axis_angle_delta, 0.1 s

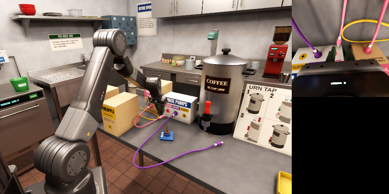R 575 419 908, 30 27 -91, -57 82 5, 30. Camera 182 -461 1396, 29 88 -38, 94 -33 -4

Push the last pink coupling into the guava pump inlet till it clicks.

position: 0.9 0.5 -1.4; rotation: 0.75 -0.66 0.00 0.8
